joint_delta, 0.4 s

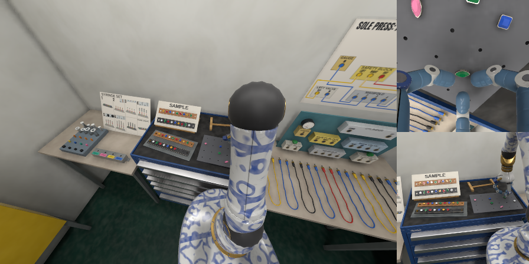R joints -10 18 -38 120 15 46 -17, 408 -144 1005, 0 0 -100, 94 -33 0, 23, tips 0 -19 132, 17 10 132, -17 10 132. Torso joints 582. Base. Camera 18 138 1605, 66 -11 -74, -17 -99 0

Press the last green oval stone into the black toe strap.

R519525518513524466468501t500500500i499500499m500500500 B500500500
